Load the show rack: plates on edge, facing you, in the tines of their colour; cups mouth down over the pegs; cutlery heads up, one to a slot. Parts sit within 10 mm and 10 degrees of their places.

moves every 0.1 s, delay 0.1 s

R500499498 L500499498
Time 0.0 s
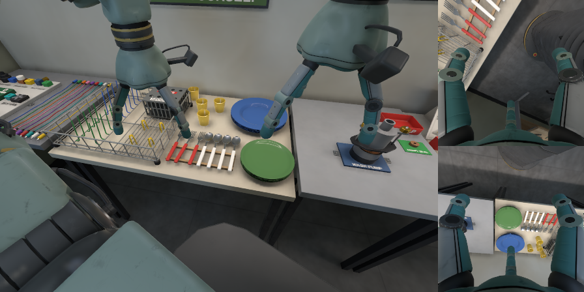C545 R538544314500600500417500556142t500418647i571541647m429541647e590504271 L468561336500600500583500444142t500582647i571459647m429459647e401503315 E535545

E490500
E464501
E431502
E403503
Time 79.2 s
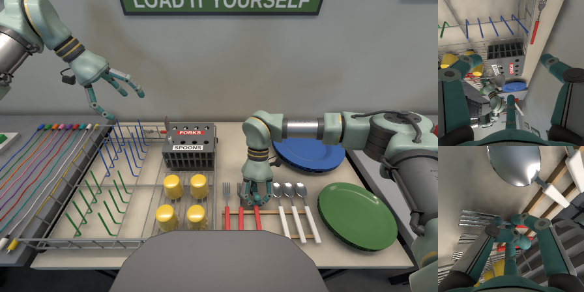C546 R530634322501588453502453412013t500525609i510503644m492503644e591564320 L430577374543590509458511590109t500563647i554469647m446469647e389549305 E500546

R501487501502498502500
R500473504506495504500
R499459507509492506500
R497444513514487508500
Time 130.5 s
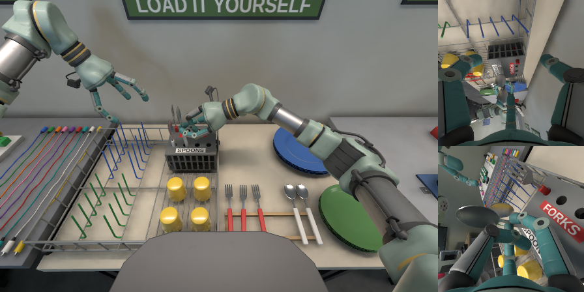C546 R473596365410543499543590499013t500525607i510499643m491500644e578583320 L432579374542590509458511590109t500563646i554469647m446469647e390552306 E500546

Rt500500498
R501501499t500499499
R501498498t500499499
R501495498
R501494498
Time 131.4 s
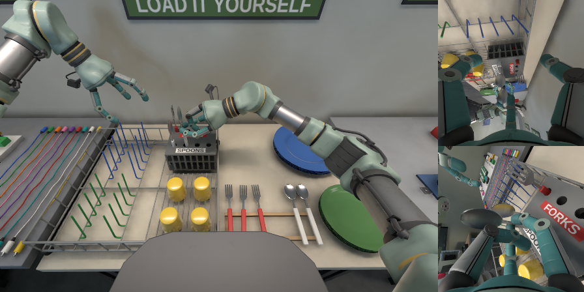C546 R473594365410543499543590498014t500524606i509504645m491504645e579581320 L432579374542590509458511590109t500563646i554469647m446469646e390552305 E500546

R506499498t500501502i497505500
R504501498t500500501m504500499
R502502498t500499498i497503499m505500498
R502503499
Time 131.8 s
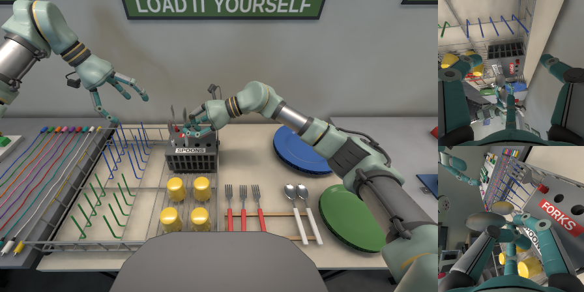C546 R475594365410543499543590498017t500525608i510508646m491506645e581582320 L432579374542590509458511590109t500563646i554469647m446469646e389552305 E500546

R501504499
R501505499
hold
hold
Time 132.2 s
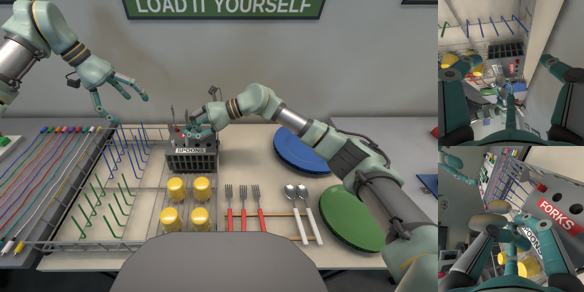C546 R475596365410543499543590498017t500524606i510509646m492507645e581583319 L432579374542590509458511590109t500563646i554469647m446469646e389552305 E500546

R501500498
hold
hold
R501498499
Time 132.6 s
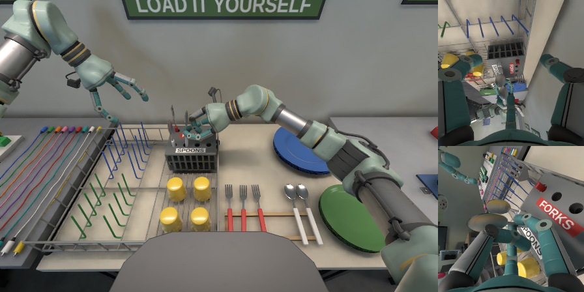C546 R475597365410543499543590498017t500524606i510509646m492507645e581583319 L432579374542590509458511590109t500563646i554469647m446469646e389552305 E500546

R501499499
R498504499
R495509499
R494514499
R495516499
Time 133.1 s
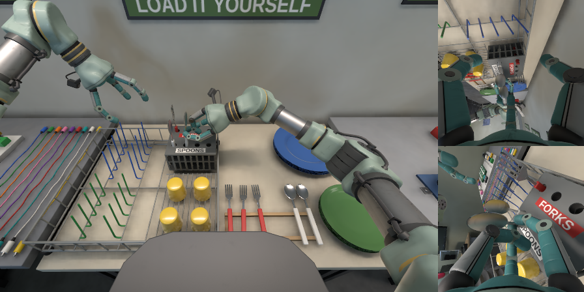C546 R475598365410543499543590498017t500524606i510509646m492507645e580584319 L432579374542590509458511590109t500563646i554469647m446469646e389552305 E500546

R498515499
R499513498
hold
R501503498
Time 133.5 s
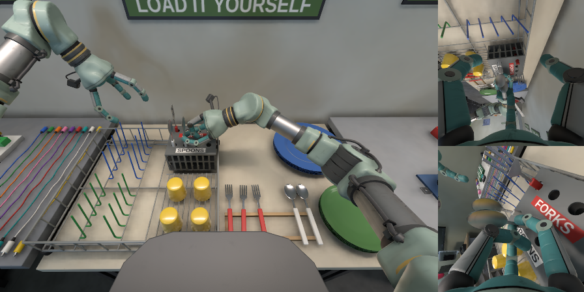C546 R473603365410543499543590498017t500524606i510509646m492507645e578586318 L432579374542590509458511590109t500563646i554469647m446469646e390552305 E500546

R501500499
hold
hold
hold
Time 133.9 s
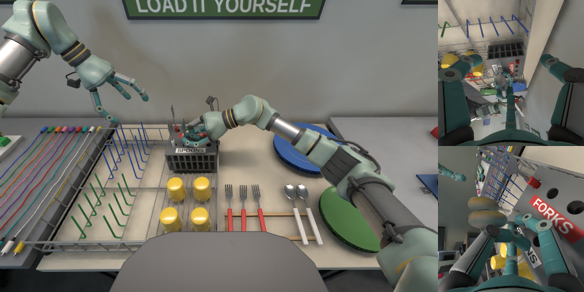C546 R473605365410543499543590498017t500524606i510509646m492507645e578587318 L432579374542590509458511590109t500563646i554469647m446469646e389552305 E500546

Rt500500499i504502500m496502500
hold
hold
Rt500501501i503500500m496502500
Rt500501502i501499500m497500501
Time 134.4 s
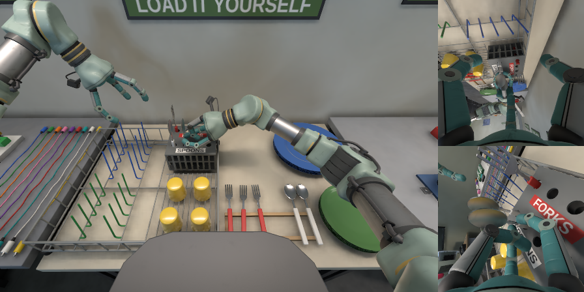C546 R473605365410543499543590498022t500524605i514511646m488509645e578587318 L432579374542590509458511590109t500563646i554469647m446469646e389552305 E500546

Rt500501502i501498500
Rt500500502
Rt500500503
Rt500500503
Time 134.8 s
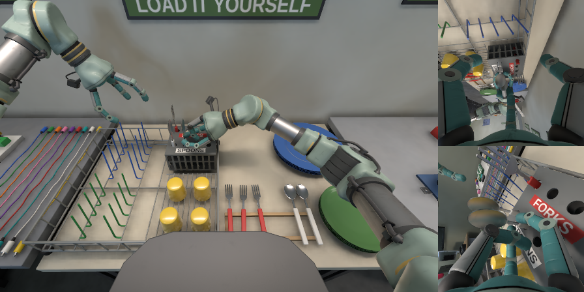C546 R473605365410543499543590498024t500525608i515509646m485509646e578587318 L432579374542590509458511590109t500563646i554469647m446469646e389552305 E500546

Rt500500503
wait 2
Rt500500499
hold
R510495498499501499500
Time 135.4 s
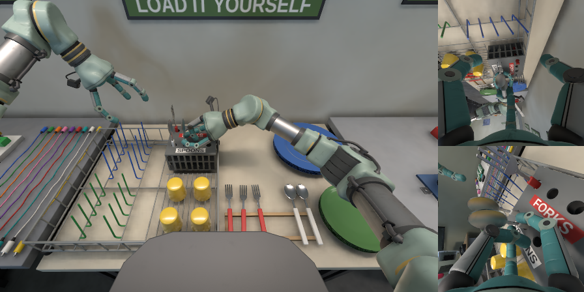C546 R473605365410543499543590498024t500525611i515509646m485509646e578587318 L432579374542590509458511590109t500563646i554469647m446469646e389552305 E500546

R527488497496504496500t500500501
R543485492491509490500
R552488485484514483500
R552495477479518478500
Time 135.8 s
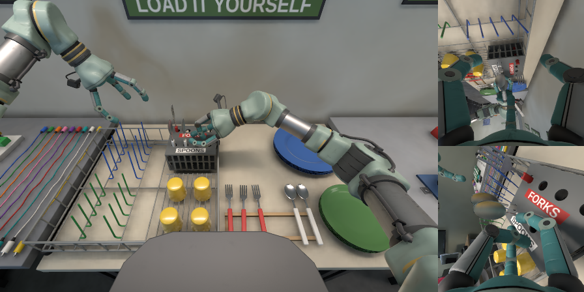C546 R482602364413549501548587491024t500525611i515509646m485509646e584584317 L432579374542590509458511590109t500563646i554469647m446469646e390552305 E500546

R549502472475520474500t500500499
R545508469473522472500e522463499
R541511468472522471500
R539513467473523471500t500500501
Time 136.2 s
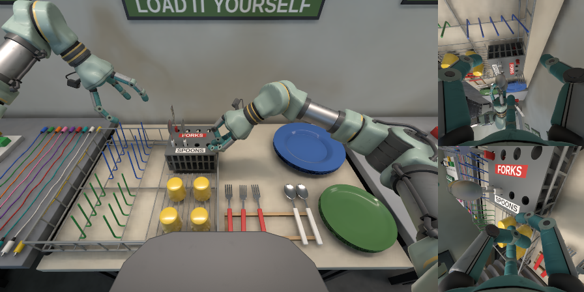C546 R497604356430572502564564457024t500525610i515509646m485509646e596572316 L432579374542590509458511590109t500563646i554469647m446469646e389552305 E500546

R537514467474523471500
R536514466475524470500
R534515466475525470500
R534515466476526471500t500500499
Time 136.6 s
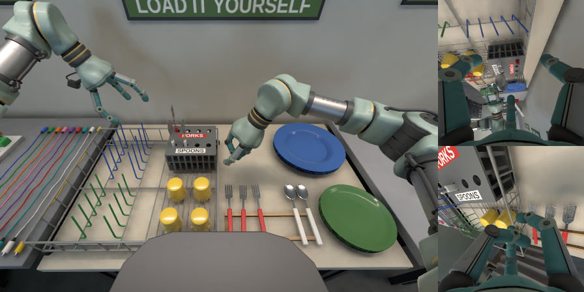C546 R510610345457590493563525427024t500525611i515509646m485509646e599562317 L432580374542590509458511590109t500563646i554469647m446469646e389552305 E500546

R534516465476526471500
R534517464477527472500
R535518463477527472500t500500501
R535523464477526473500t500500501
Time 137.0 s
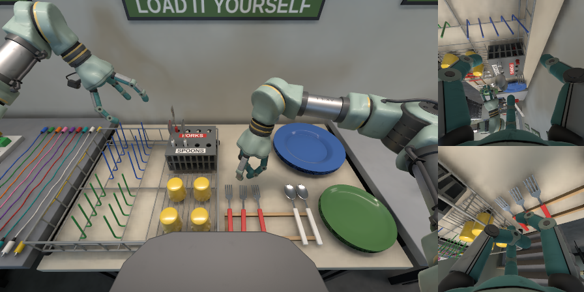C546 R522616334482596477540486410024t500525610i515509646m485509646e597557318 L432580374542590509458511590109t500563646i554469647m446469646e389552305 E500546

R533530466477525474500
R526529473481520479500
R516520483t500500499
R507509492495505494500
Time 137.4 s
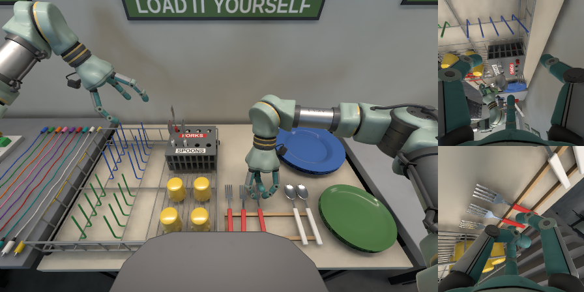C546 R532624323499590457508458410024t500525611i515509646m485509646e596559319 L432580374542590509458511590109t500563646i554469647m446469646e389552305 E500546

hold
R501500498t500500501
Rt500500501
hold
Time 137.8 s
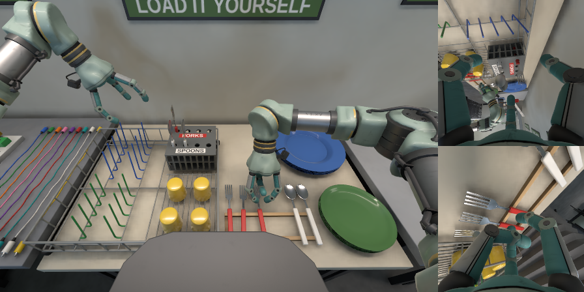C546 R533626322501589455505455411024t500525611i515509646m485509646e595561319 L432580374542590509458511590109t500563646i554469647m446469646e389552305 E500546

hold
Rt500500499
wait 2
Rt500500501
Rt500500501
hold
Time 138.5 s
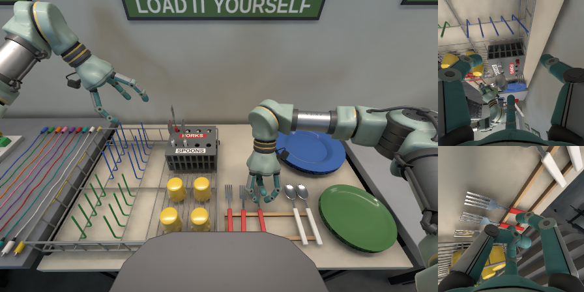C546 R533626322501589455505455411024t500525611i515509646m485509646e595561319 L432580374542590509458511590109t500563646i554469647m446469646e389552305 E500546

hold
Rt500500499
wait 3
Rt500500501
hold
hold
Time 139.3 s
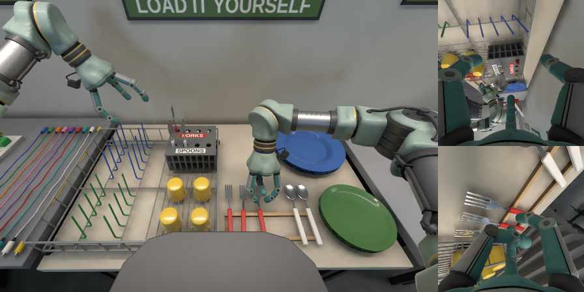C546 R533626322501589455505455411024t500525611i515509646m485509646e595561319 L432580374542590509458511590109t500563646i554469647m446469646e389552305 E500546

Rt500500499
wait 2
R500509498500500499500t500500501
R500520498t500500501
R500527498499500499500
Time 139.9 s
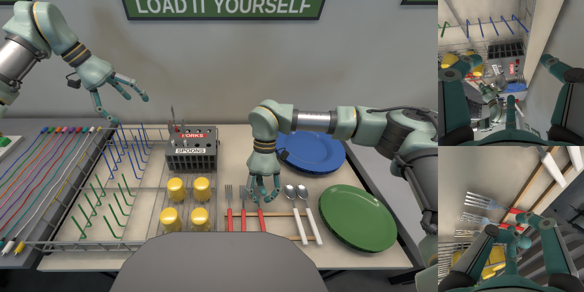C546 R533626322501589455505455411025t500526611i515509646m485509646e595561319 L432580374542590509458511590109t500563646i554469647m446469646e389552305 E500546

R501527498
R501522498t500500499
R501516498
R501509499
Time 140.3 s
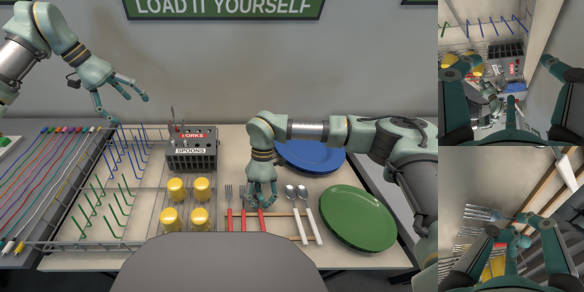C546 R533634322502589454504454411025t500526611i515509646m485509646e594566319 L432580374542590509458511590109t500563646i554469647m446469646e389552305 E500546

R500504499t500500501
hold
hold
hold
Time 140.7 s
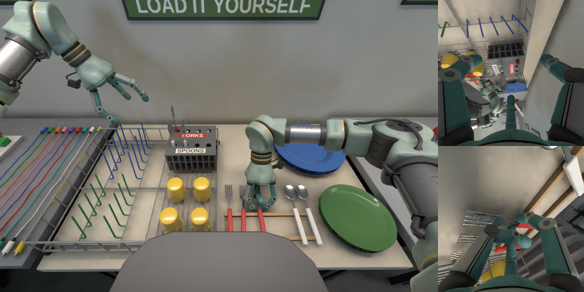C546 R533638322502589454504454411025t500526611i515509646m485509646e593568319 L432580374542590509458511590109t500563646i554469647m446469646e389552305 E500546

R501499499t500500499
Ri494496498m506496497
hold
Rt500500501i494496498m506496498
Rt500500501i494497498m505497499
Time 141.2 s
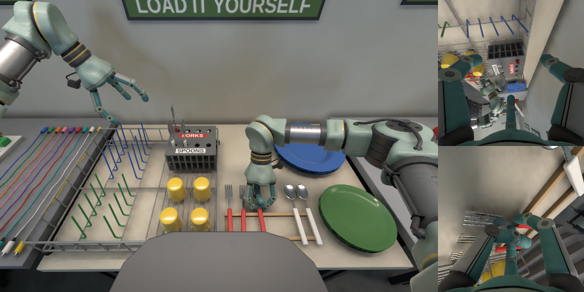C546 R533638322502589454504454411018t500526610i511507645m489507644e593568319 L432580374542590509458511590109t500563646i554469647m446469646e389552305 E500546

Ri494497498m505497499
Rm506497498
Rt500499499
hold
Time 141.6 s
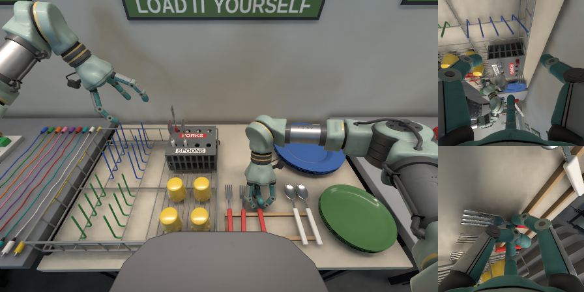C546 R533638322502589454504454411015t500526612i509504645m491504645e593568319 L432580374542590509458511590109t500563646i554469647m446469646e389552305 E500546

Rt500499499
Rt500500498m505499498
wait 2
R500494500501500500500
R500488501502498501500
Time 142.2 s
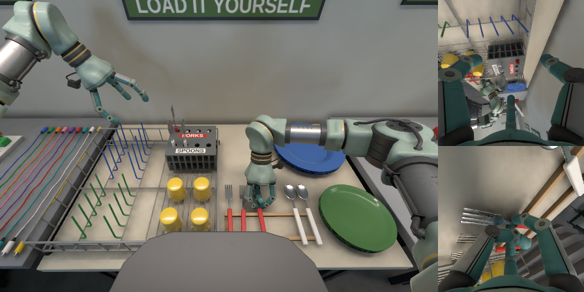C546 R533638322502589454504454411014t500525609i510504645m491504645e593568319 L432580374542590509458511590109t500563646i554469647m446469646e389552305 E500546

R500475505505496504500
R499463509509492507500
R497449517514487510500
R494440523519483511500
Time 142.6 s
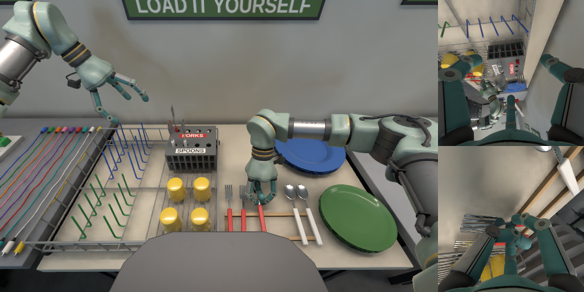C546 R533632323501591458509459409014t500525609i510504645m491503645e595564319 L432580374542590509458511590109t500563646i554469647m446469647e389552305 E500546

R491436529523479512500
R487436532526476513500
R483440535527473513500
R479443536528472513500
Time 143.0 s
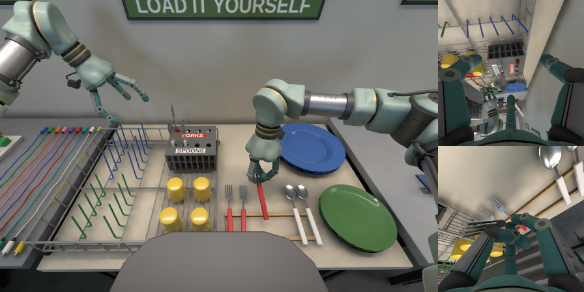C546 R530613333495598480533483407014t500525609i510504645m491503645e598550318 L432580374542590509458511590109t500563646i554469647m446469646e389552305 E500546

R475448537527471514500
R471452537525471516500
R467456538523470519500
R463460538520471521500
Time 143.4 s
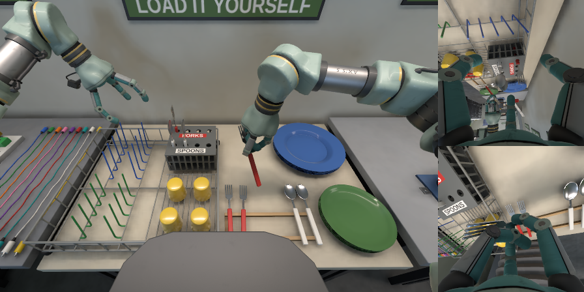C546 R521596346481598506561517422014t500525609i510504645m491503645e598541317 L432580374542590509458511590109t500563646i554469647m446469646e389552305 E500546

R459465539518471524500
R455471539515472527500
R451476539514473529500
R447482539513474531500
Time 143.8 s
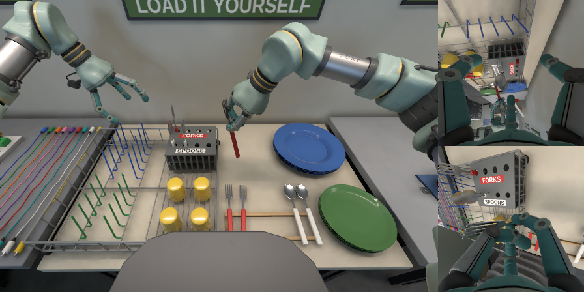C546 R507584359454587514574547451014t500525609i510504645m491503645e596545318 L432580374542590509458511590109t500563646i554469647m446469646e389552305 E500546

R443489538513476531500
R441495536514478530500
R444502531513481526500
R450506526512484522500
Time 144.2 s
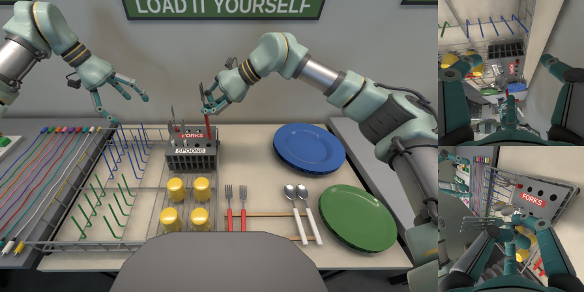C546 R488579371424565507563575480014t500525609i510504645m491503645e585558323 L432580374542590509458511590109t500563646i554469647m446469646e389552305 E500546

R462507518510489516500
R475506511507493510500
R487503505505496506500
hold
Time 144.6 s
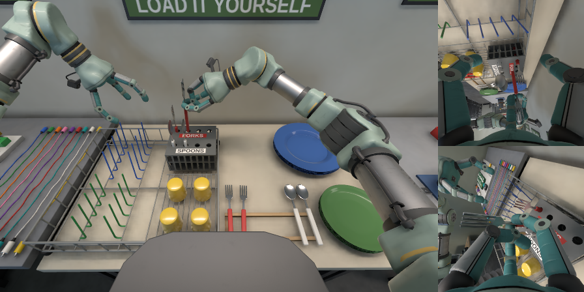C546 R474581378412548501548588497014t500525609i510504645m491503645e572567325 L432580374542590509458511590109t500563646i554469647m446469646e390552305 E500546

hold
hold
hold
hold
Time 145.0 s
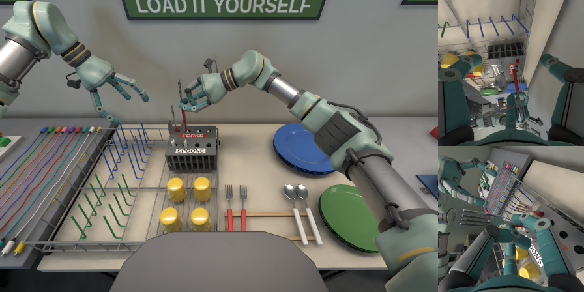C546 R472581379411546501546589500014t500525609i510504645m491503645e570568325 L432580374542590509458511590109t500563646i554469647m446469646e389552305 E500546

R501500500
R502501503
R502503507
R502503509
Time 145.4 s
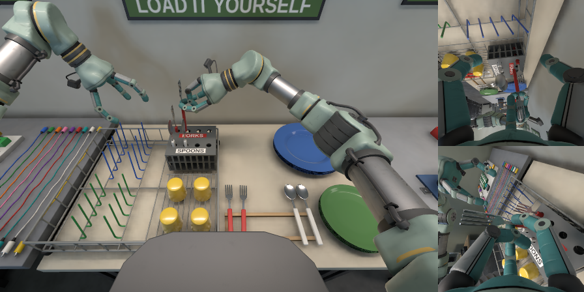C546 R472582380411546501546589500014t500525609i510504645m491503645e569568325 L432580374542590509458511590109t500563646i554469647m446469647e389552305 E500546

R502504509
R503504507
R502504504
R502504501
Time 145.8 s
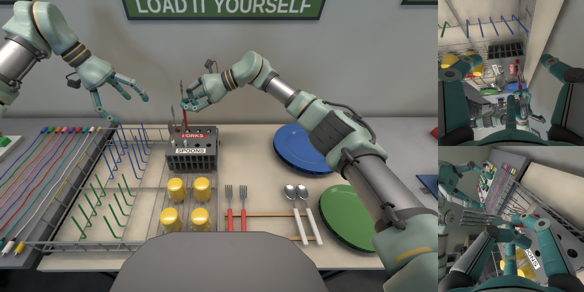C546 R473583383411546501546589500014t500525609i510504645m491503645e566568326 L432580374542590509458511590109t500563646i554469647m446469646e390552305 E500546

R501505499
R501505498
R501505498
R501504498
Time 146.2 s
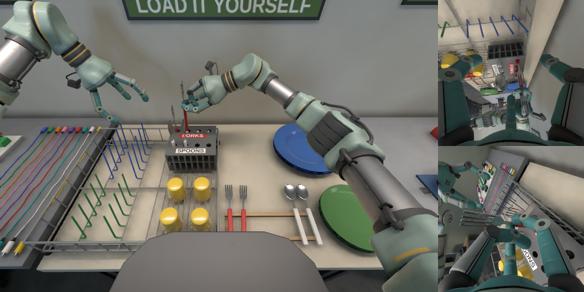C546 R473585384411546501546589500014t500525609i510504645m491503645e566569326 L432580374542590509458511590109t500563646i554469647m446469646e389552305 E500546

R501503498
hold
hold
hold
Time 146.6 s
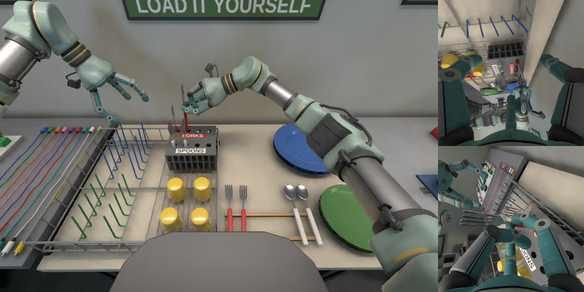C546 R473587384411546501546589500014t500525609i510504645m491503645e566570326 L432580374542590509458511590109t500563646i554469647m446469646e389552305 E500546

hold
R501506498
R501514498500500499500
R501526498
R500534498501500498500
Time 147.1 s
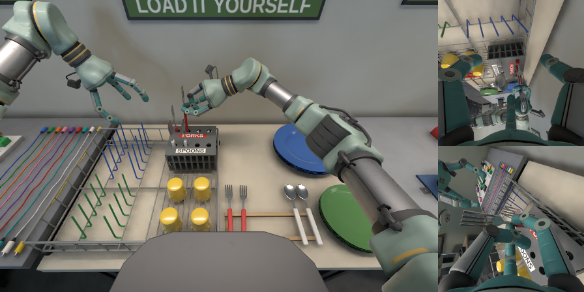C546 R473588384411546501546589500014t500525609i510504645m491503645e566571325 L432580374542590509458511590109t500563646i554469647m446469646e389552305 E500546

R500538498
R501536498
R501528498
R501519498
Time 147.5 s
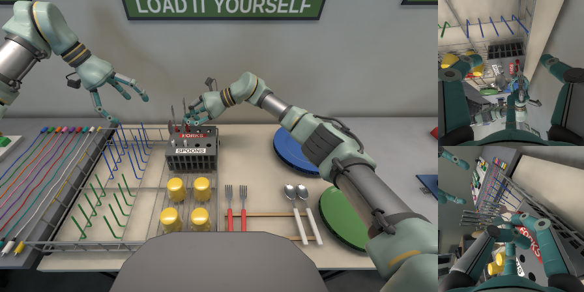C546 R473601384412547501547588500014t500525609i510504645m491503645e564576324 L432580374542590509458511590109t500563646i554469647m446469646e389552305 E500546

R501510498
hold
hold
hold
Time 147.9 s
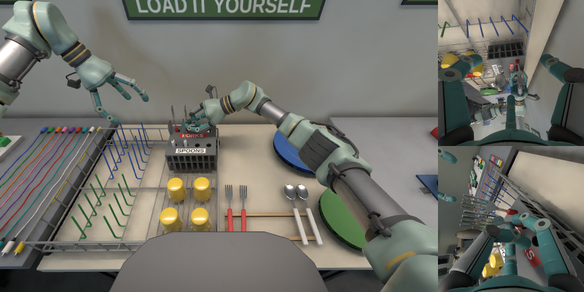C546 R473606384412547501547588500014t500525609i510504645m491503645e563579323 L432580374542590509458511590109t500563646i554469647m446469646e389552305 E500546

hold
Rt500500499i504502500m496502500
hold
Rt500499499
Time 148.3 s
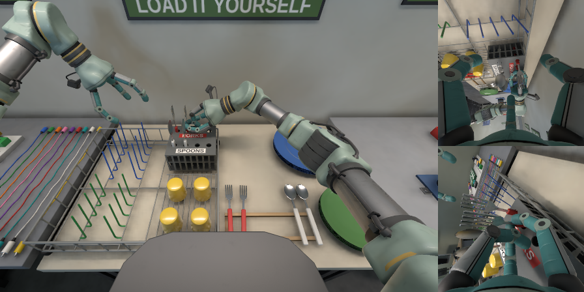C546 R473606384412547501547588500015t500525609i510504645m491504645e563579323 L432580374542590509458511590109t500563646i554469647m446469646e389552305 E500546

Rt500499499i503502500m497502500
Rt500500498i504504500m496503500
Ri505504501m495504501
Ri504503502m495504502
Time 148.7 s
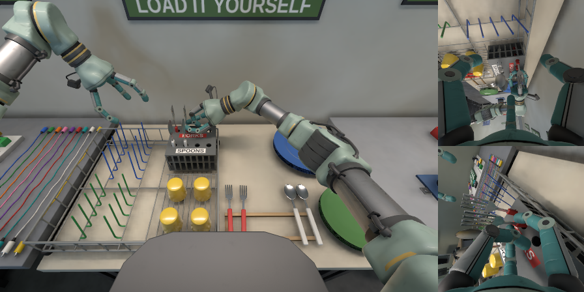C546 R473606384412547501547588500021t500524607i515507645m486506645e563579323 L432580374542590509458511590109t500563646i554469647m446469646e389552305 E500546

hold
Rt500500501
Rt500500502i500501500
Rt500500502
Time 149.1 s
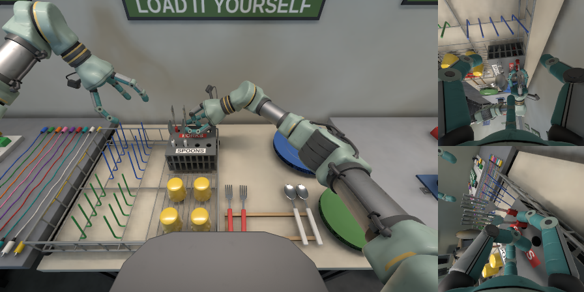C546 R473606384412547501547588500028t500525606i519510646m482510646e563579323 L432580374542590509458511590109t500563646i554469647m446469647e389552305 E500546

Rt500500502
Rt500501503
Rt500500503
Rt500500502
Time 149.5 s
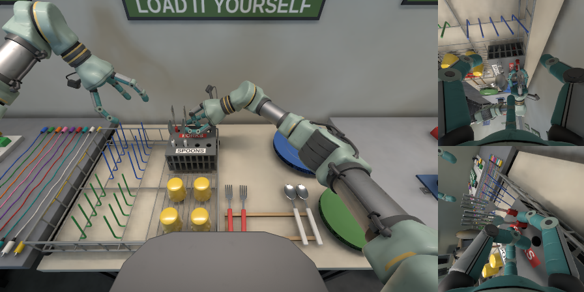C546 R473606384412547501547588500029t500525609i518511646m482510646e563579323 L432580374542590509458511590109t500563646i554469647m446469646e389552305 E500546

R511494497499501499500
R528487495496504497500t500500499
R546484490492508493500
R558488482486512487500
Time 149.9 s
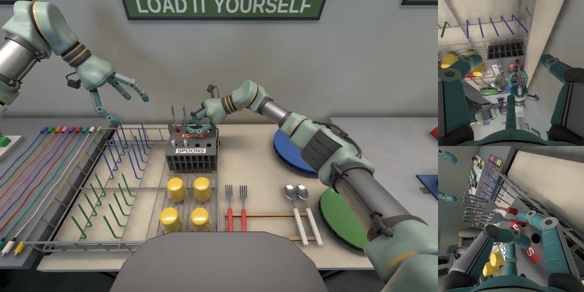C546 R474605383412548501548588500029t500525611i518511646m482510646e567578323 L432580374542590509458511590109t500563646i554469647m446469646e390552305 E500546

R562496472481515483500t500500501
R563504465477517479500
R561508461474519477500e547476488
R558510459473519475500
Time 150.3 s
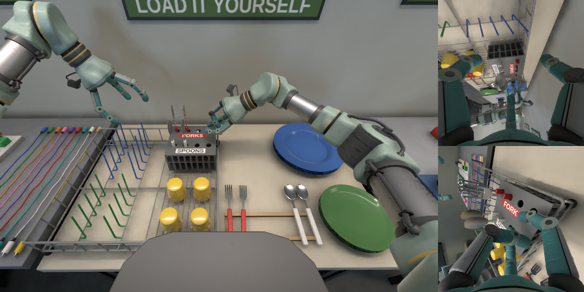C546 R492603378420560504558579480029t500525610i518511646m482510646e586572321 L432580374542590509458511590109t500563646i554469647m446469646e389552305 E500546

R555511458473519474500t500500499
R553511457474519474500
R552512457475520474500
R551512457477521474500t500500501
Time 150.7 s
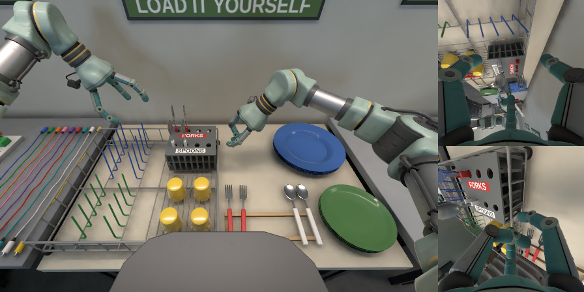C546 R513608364443582497569546444029t500525610i518511646m482510646e598564317 L432580374542590509458511590109t500563646i554469647m446469647e389552305 E500546

R550512456478523473500
R549512455479524473500
R549512455480525474500
R550513455481526475500t500500499
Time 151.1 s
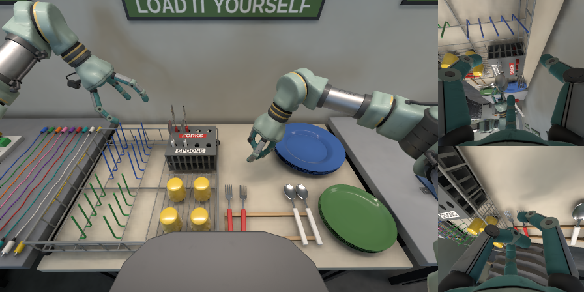C546 R530612350467593486560509420029t500525611i518511646m482510646e605557314 L432580374542590509458511590109t500563646i554469647m446469646e389552305 E500546

R551514454481526475500
R552515452480527475500
R550519454480526476500t500500501
R547526458481524478500
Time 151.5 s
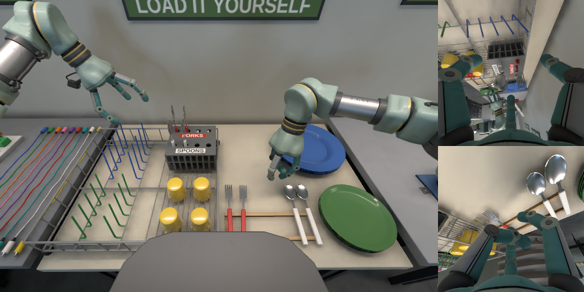C546 R547617335487595473532478408029t500525610i518511646m482510646e611554310 L432580374542590509458511590109t500563646i554469647m446469646e389552305 E500546

R536526468484519482500
R522519480
Rt500500499
R503502496
